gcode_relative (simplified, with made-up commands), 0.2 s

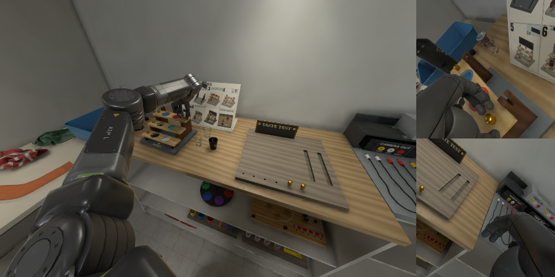R 400 -300 233, 9 2 -100, 96 26 9, 72, tips 15 3 125, 24 90 126, 6 90 125, -10 40 66, -21 39 59. L 558 598 151, 1 3 -100, -7 -100 -3, 29, tips 15 -23 124, 24 -67 125, 6 -68 125, -10 -40 62, -22 -39 56. Base. Head 37 34. Camera 85 54 512, 63 50 -59, 60 -80 -3

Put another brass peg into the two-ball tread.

T2 G91 G1 X0.0 Y-0.2 Z6.1 A0.0 B0.0 C0.0 S26.5
T2 M100 (ring) 0.1 0.0 1.3
T2 M100 (little) -0.1 0.1 1.5
